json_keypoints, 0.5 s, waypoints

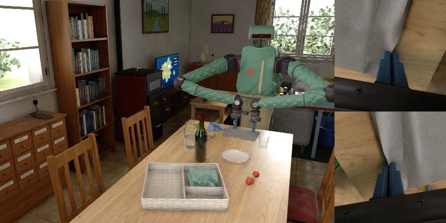R 499 -76 18, 7 0 -100, 100 -6 7, 2. L 509 67 19, 7 -1 -100, -100 6 -7, 3. Base. Camera 2655 321 811, -87 -40 -30, -42 91 0
{"right": {"points": [490.9, -76.3, 138.0, 488.3, -75.8, 17.5, 510.1, -77.1, 19.1]}, "left": {"points": [500.4, 67.9, 138.9, 497.3, 67.8, 18.4, 519.8, 66.5, 19.9]}, "base": [0.0, 0.0, 0.000]}

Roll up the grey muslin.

{"right": {"points": [521.3, -77.8, 154.7, 500.1, -76.6, 36.0, 521.8, -78.0, 34.2]}, "left": {"points": [529.4, 66.4, 153.6, 508.9, 67.4, 34.9, 530.3, 66.1, 33.1]}}
